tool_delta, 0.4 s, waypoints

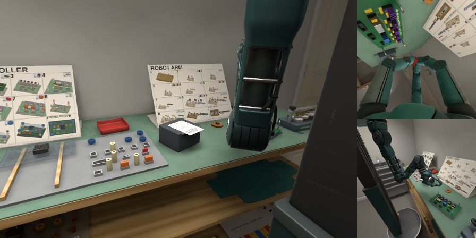R 292 200 757, 26 54 80, -24 -77 59, 1, tips 0 -13 152, 6 3 150, -6 4 150. Base. Camera 365, 1 36 93, 100 -3 0

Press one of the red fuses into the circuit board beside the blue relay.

R463507544503490575509t500526483i487483488m514482486 B500500500
